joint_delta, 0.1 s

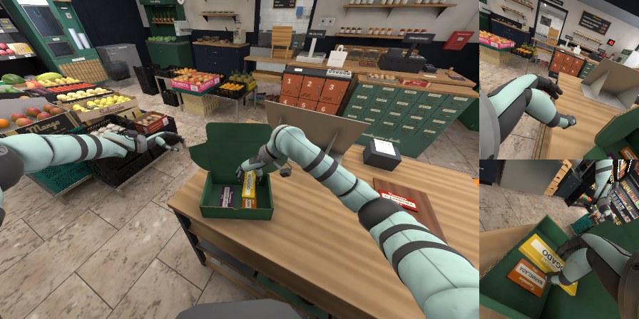R joints 54 35 -34 97 105 -96 5, 483 -62 986, -1 -1 -100, 19 98 -1, 34, tips 12 15 105, 18 62 105, 3 62 105. L joints 93 54 -123 58 30 52 122, 649 204 1034, -9 -90 -42, -99 10 0, 48, tips 13 -9 105, 18 -70 105, 4 -69 105. Torso joints 283. Base. Camera 126 -5 1418, 74 -5 -67, -6 -100 1

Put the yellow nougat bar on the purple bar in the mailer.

R549412471420464513477485t502526493i499484496m500491497 L502501500502500499500501t500500500i500500500m500500500 T499 B500500500
